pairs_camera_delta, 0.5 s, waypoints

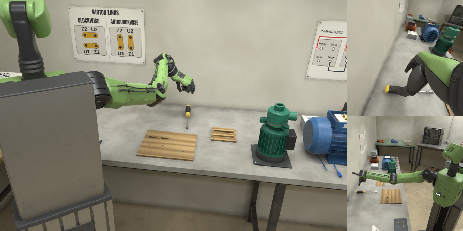R 69 -132 1635, 11 67 74, 94 18 -30, 34, tips 15 13 124, 15 80 125, 7 44 75, -10 40 66. Base. Camera 767, 2 -89 -46

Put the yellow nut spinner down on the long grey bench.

position x=-4 y=-12 z=-15 rotation rx=-0.1 ry=+1.6 rz=+0.7 grip=-1 thumb thumb_x=+0 thumb_y=+0 thumb_z=+0 index index_x=+0 index_y=+0 index_z=+0 middle middle_x=+0 middle_y=+0 middle_z=-1 ring ring_x=+0 ring_y=+0 ring_z=+0
